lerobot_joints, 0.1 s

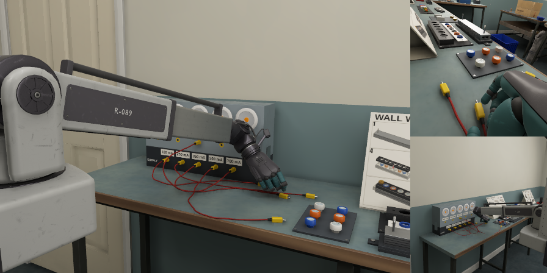R joints 0 77 263 -45 -86 147, 787 -157 842, 38 -32 -87, -65 -76 -1, 19, tips 16 21 105, 17 75 105, 6 36 86, -9 32 78, -18 32 70. Torso joints 672. Base. Camera -220 -567 1205, 81 56 -18, 57 -82 1
{"j1.pos": 0.1, "j2.pos": 77.4, "j3.pos": 262.7, "j4.pos": -45.3, "j5.pos": -86.2, "j6.pos": 147.5, "grip.pos": 21, "thumb_x.pos": 16.5, "thumb_y.pos": 21.2, "thumb_z.pos": 105.3, "index_x.pos": 16.9, "index_y.pos": 75.1, "index_z.pos": 105.2, "middle_x.pos": 6.0, "middle_y.pos": 36.1, "middle_z.pos": 86.4, "ring_x.pos": -8.5, "ring_y.pos": 31.6, "ring_z.pos": 78.1, "little_x.pos": -18.2, "little_y.pos": 32.5, "little_z.pos": 70.0, "t1.pos": 671.7, "forward.pos": 0.0, "left.pos": 0.0, "turn_left.pos": 0.0}

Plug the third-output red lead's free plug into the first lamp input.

{"j1.pos": 0.1, "j2.pos": 77.1, "j3.pos": 268.9, "j4.pos": -45.0, "j5.pos": -87.3, "j6.pos": 148.4, "grip.pos": 21, "thumb_x.pos": 16.4, "thumb_y.pos": 21.2, "thumb_z.pos": 105.3, "index_x.pos": 16.2, "index_y.pos": 74.8, "index_z.pos": 104.8, "middle_x.pos": 5.7, "middle_y.pos": 36.6, "middle_z.pos": 86.4, "ring_x.pos": -8.5, "ring_y.pos": 31.5, "ring_z.pos": 77.7, "little_x.pos": -17.7, "little_y.pos": 32.3, "little_z.pos": 69.7, "t1.pos": 671.8, "forward.pos": 0.0, "left.pos": 0.0, "turn_left.pos": 0.0}
